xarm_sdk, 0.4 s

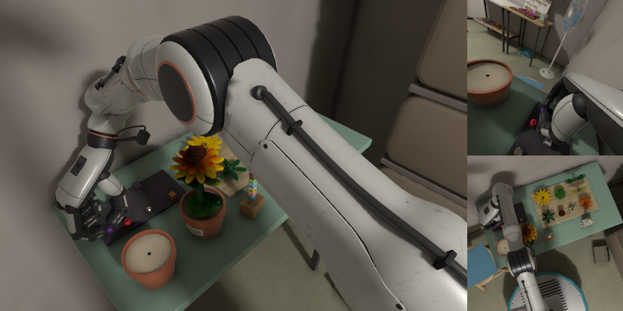R 662 125 771, -23 -3 -97, -11 99 -1, 0, tips 25 50 154, 26 80 157, 9 62 99, -14 57 89, -30 56 80. Base. Camera 156 181 1368, 57 -48 -67, -65 -76 -2
arm.set_servo_cartesian([662.4, 124.8, 770.9, -179.7, -13.5, -173.7])
arm.set_gripper_position(0)
arm.move_thumb(24.6, 50.1, 154.5)
arm.move_index(26.3, 79.9, 156.6)
arm.move_middle(9.1, 61.6, 99.4)
arm.move_ring(-14.1, 57.4, 88.9)
arm.move_little(-30.0, 56.4, 79.6)
base.move(0.0, 0.0, 0.0)

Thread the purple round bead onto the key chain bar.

arm.set_servo_cartesian([662.0, 124.6, 777.0, -179.7, -13.5, -173.7])
arm.move_thumb(25.3, 57.1, 151.4)
arm.move_index(27.1, 73.8, 153.7)
arm.move_middle(9.2, 61.7, 92.3)
arm.move_ring(-14.0, 58.7, 82.3)
arm.move_little(-29.9, 57.9, 75.3)
base.move(0.0, 0.1, 0.0)
